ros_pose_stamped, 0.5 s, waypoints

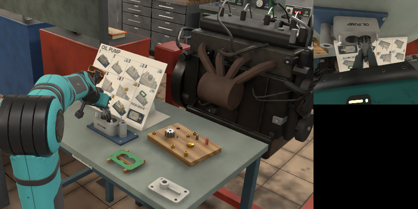R 529 404 944, 65 28 -70, -40 92 0, 14. Camera -257 -671 1583, 64 64 -42, 71 -70 4
pose: {position: {x: 0.5292, y: 0.4042, z: 0.9444}, orientation: {x: -0.190, y: 0.903, z: 0.077, w: 0.378}}
gripper: {position: 0.0143}

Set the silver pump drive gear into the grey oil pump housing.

pose: {position: {x: 0.5404, y: 0.4098, z: 0.9532}, orientation: {x: -0.240, y: 0.941, z: 0.059, w: 0.231}}
gripper: {position: 0.0000}
